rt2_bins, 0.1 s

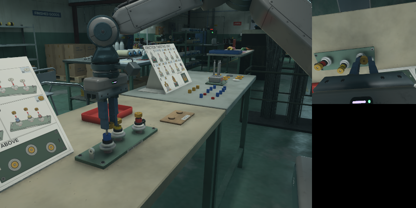R 609 69 108, -1 0 -100, 5 100 0, 24. Base. Camera 232 543 326, 44 -86 -27, -89 -46 0

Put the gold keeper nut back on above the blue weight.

0 134 124 124 128 127 140 254 128 128 128
